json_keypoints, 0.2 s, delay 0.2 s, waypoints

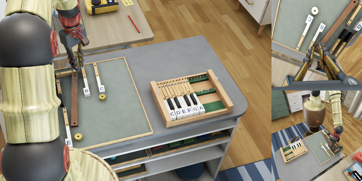R 679 53 832, -1 0 -100, -72 69 1, 17. Base. Camera -278 -196 1754, 66 1 -75, 2 -100 1
{"arm": {"points": [679.3, 52.6, 952.1, 691.8, 40.2, 832.0, 665.4, 65.7, 832.2]}, "base": [0.0, 0.0, 0.000]}

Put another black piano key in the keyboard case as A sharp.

{"arm": {"points": [689.8, 132.8, 951.2, 707.6, 130.9, 831.2, 671.2, 135.4, 831.3]}}
